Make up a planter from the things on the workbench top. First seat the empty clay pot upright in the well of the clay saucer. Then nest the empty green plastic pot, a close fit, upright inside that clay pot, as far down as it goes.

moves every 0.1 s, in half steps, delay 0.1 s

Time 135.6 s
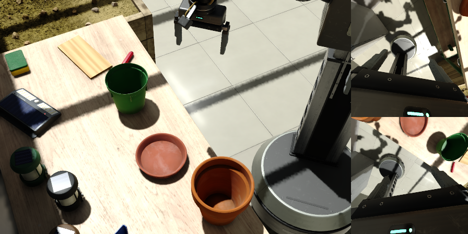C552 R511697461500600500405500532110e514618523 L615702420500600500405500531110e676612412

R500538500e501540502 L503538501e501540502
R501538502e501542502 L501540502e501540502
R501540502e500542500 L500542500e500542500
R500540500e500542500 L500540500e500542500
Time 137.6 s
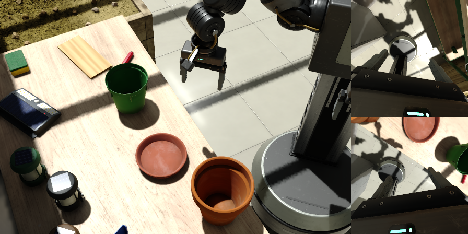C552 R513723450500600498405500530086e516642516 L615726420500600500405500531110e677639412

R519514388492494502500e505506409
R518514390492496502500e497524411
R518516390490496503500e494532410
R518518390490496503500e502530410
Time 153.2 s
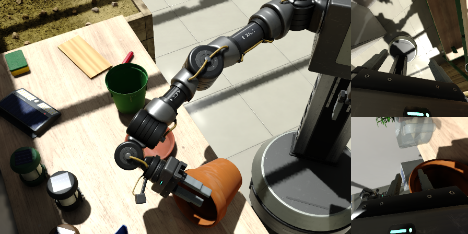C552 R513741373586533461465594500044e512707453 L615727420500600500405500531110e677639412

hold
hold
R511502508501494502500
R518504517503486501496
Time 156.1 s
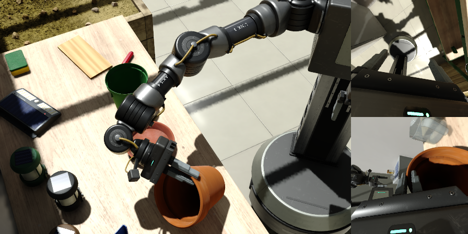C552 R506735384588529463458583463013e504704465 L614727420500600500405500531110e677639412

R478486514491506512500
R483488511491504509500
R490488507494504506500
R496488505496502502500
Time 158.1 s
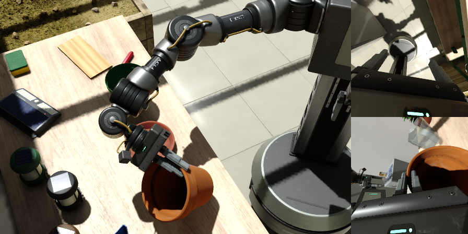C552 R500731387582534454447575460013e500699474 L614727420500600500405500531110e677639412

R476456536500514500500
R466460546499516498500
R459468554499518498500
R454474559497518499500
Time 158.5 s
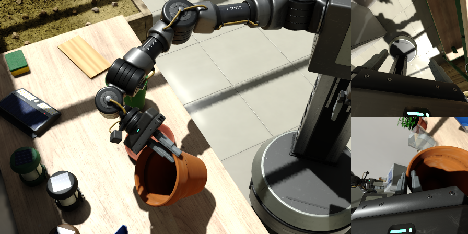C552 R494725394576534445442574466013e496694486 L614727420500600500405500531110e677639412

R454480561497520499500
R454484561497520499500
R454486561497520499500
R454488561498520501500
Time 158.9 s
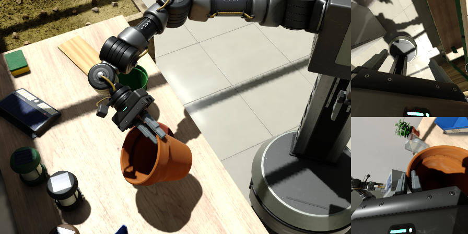C552 R484723407567534434438574475013e493692502 L614727420500600500405500531110e677639412

R455488560498520501500
R455490560497520499500
R455490560497520499500e499516548
R455492560497518499500e499516539
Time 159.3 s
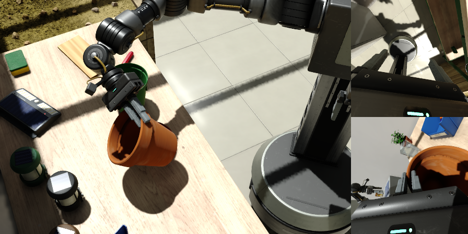C552 R473723419556535425434573485013e493692516 L614726420500600500405500531110e677639412

R458492557497518499500e501516536
R461494553497518499500e500518534
R468494547497516499500
R474492539496512500500
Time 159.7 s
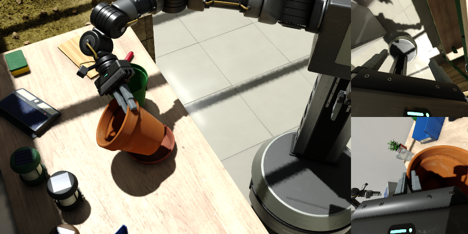C552 R463724431545536418432574495013e493696523 L614727420500600500405500531110e677639412

R483490527496508500500
R489490517497506499500
R498490508
hold
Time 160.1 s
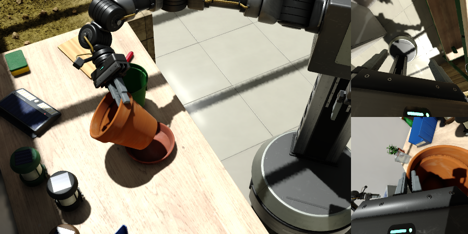C552 R459724436540535415432574498013e493697527 L614726420500600500405500531110e677639412

hold
R504490503498500501500
hold
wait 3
R507488501
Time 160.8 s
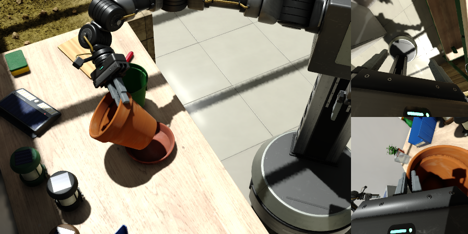C552 R459725436540535415432573498012e493698527 L614726420500600500405500531110e677639412

hold
hold
hold
R507498508496500502500
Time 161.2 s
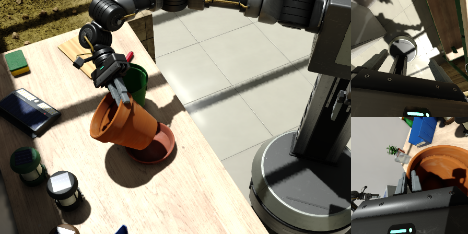C552 R459724436540535415432573498012e493698527 L614726420500600500405500531110e677639412

R508506514497500504500
R513514516499500507500
R517514511499500512500
R526512506500500516500
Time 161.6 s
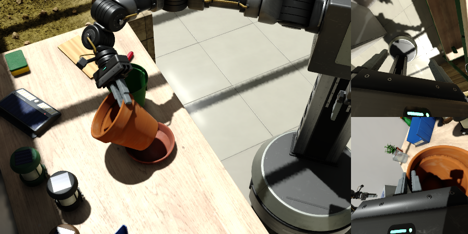C552 R460728438538537415429570498012e493700530 L614726420500600500405500531110e677639412

R534506504500500521500
R539502501499500523500
R538500500500498525500
R541502500500498525500
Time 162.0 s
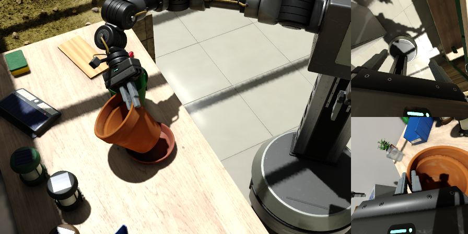C552 R466732438532543415419559499012e495706538 L614726420500600500405500531110e677639412

R541500500500500525500
R530500502499500519500
hold
hold
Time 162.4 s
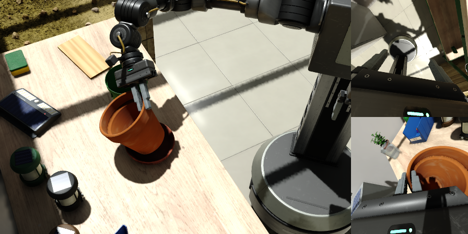C552 R473733437526548416412547499012e497711543 L615726420500600500405500531110e677639412

hold
R518496499500500509500
R533498498501500518500
R546502498501500527500
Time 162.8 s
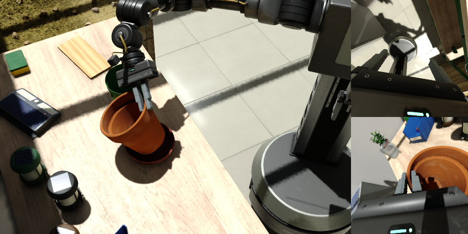C552 R475733437524549416410544500012e497712543 L614727420500600500405500531110e677639412

R554508498500500534500
R558514498502498538500
R555520497502498538500
R548522497503498535500
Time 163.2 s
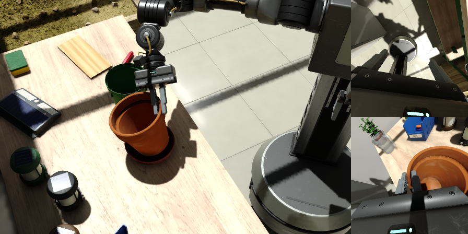C552 R485737436512555417402521500013e499717548 L614726420500600500405500531110e677639412

R542524498503498530500
R531520499502500524500
R521514500501500518500
R513510500501500511500
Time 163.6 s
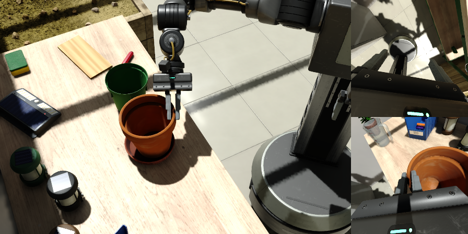C552 R493742435500558418400501501013e501718551 L615726420500600500405500531110e677639412

R509506500501498506500
R504502500500500504500
hold
hold
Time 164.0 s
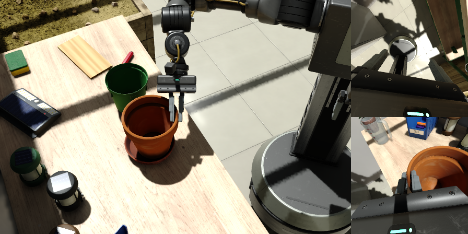C552 R494744435498558419400497501012e501719551 L615726420500600500405500531110e677639412

hold
R500500500501500502528
R500502500501500502532
R500498500
R501496502501500502536
R501486502507504501500
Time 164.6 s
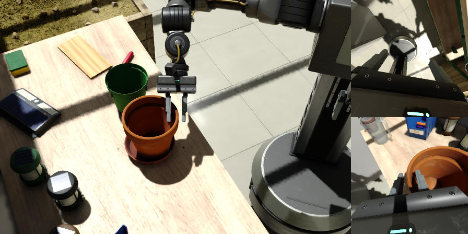C552 R494744435498559419400497501039e501718551 L615726420500600500405500531110e677639412

R501476502514506497500
R502480499
Re496476497
R500500500
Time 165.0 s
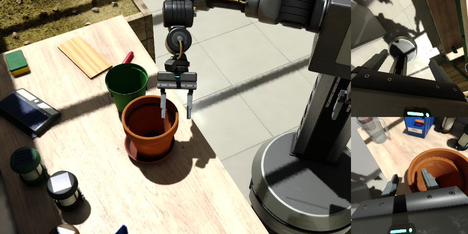C552 R494740435496563423400498503060e499714547 L615726420500600500405500531110e677639412

Re500480504
Re500480504
Re500476504
Re500482504 Le501500502
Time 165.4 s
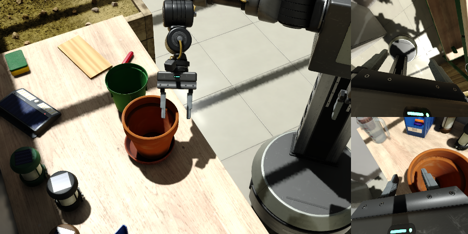C552 R494740435496564423400498503060e499710548 L615726420500600500405500531110e676639412

hold
Re502480504 Le503500501
hold
Re502480504 Le500502500
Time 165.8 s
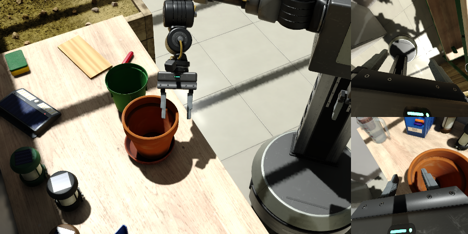C552 R494740435496564423400498503060e499706549 L615726420500600500405500531110e677639412

Re505478504
hold
Re502480504 Le500500500
Re504478503
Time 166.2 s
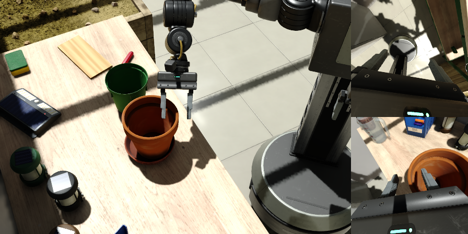C552 R494740435496564423400498503060e499703550 L615726420500600500405500531110e677639412

Re504474503
Re504476503
Re504474503
Re504474503
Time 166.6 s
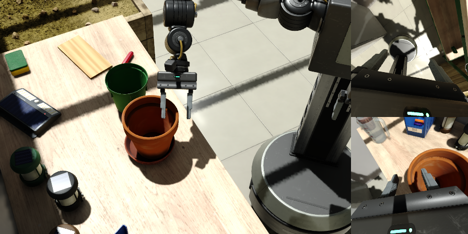C552 R494740435496564423400498503060e500698551 L615726420500600500405500531110e677639412

Re504474503
Re504472500
Re505466497
Re505464497
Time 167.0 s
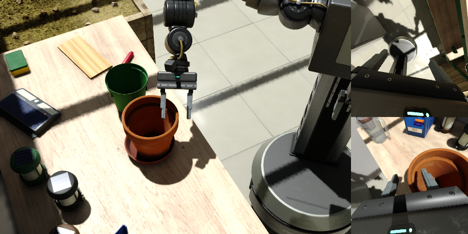C552 R494740435496564423400498503060e501692551 L615726420500600500405500531110e677639412

R500500500500500500516e506460494
R500490500508504498500e501466486
R497472499522510495500e490482465
R493466499527514492500
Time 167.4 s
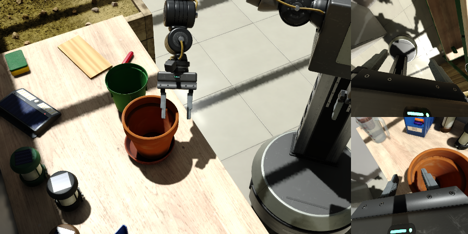C552 R494740435496565424400498504064e502684549 L615726420500600500405500531110e677639412

R488476502527514492500e478514451
R481482506526512493500e486492453
R473488508526514493500e502440453
R468490508530516493500e517398443
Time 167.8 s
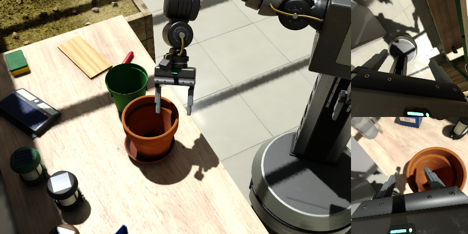C552 R492734436494579439401502513076e498684539 L615726420500600500405500531110e677639412

R463492507535516493500
R460498506535516490500
R458502507535516490500
R461506508535516490500
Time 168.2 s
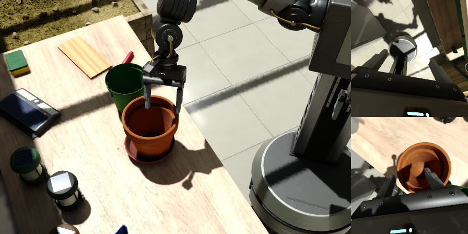C552 R484733438493592460403504526076e502664526 L615726420500600500405500531110e677639412

R469508505535516490500
R478508505535516493500
R486508503533516494500
R492510502528514494500
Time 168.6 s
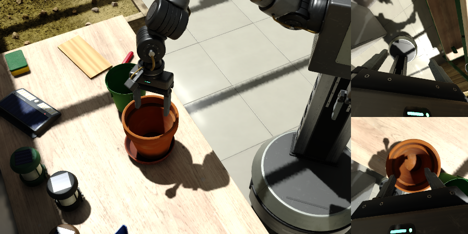C552 R477735439497599486407503537076e507654505 L615726420500600500405500531110e677639412

R496508500519510494500
hold
R499500503
hold
